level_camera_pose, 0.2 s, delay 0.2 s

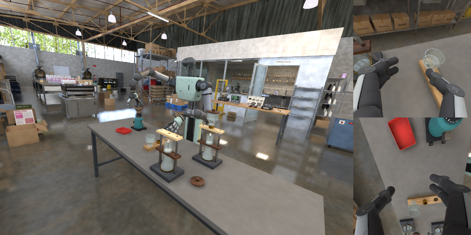R -424 308 1495, 1 100 1, 74 -1 67, 76, tips 0 -47 145, 23 46 146, 0 46 147, -23 101 131. L -50 421 1190, -74 58 -33, -41 0 91, 59, tips 0 39 145, 23 -37 147, 0 -38 147, -23 -100 131. Base. Camera 640, 2 25 97, 100 -7 0
R394577624501600501574499567076t500500500i500500500m500500500r500500500 L487605547426558467459500591059t500500500i500500500m500500500r500500500 B500500500

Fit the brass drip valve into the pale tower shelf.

R394577624501600501574499567077r500502498 L484623566421558481477500597059m500499500r500497497
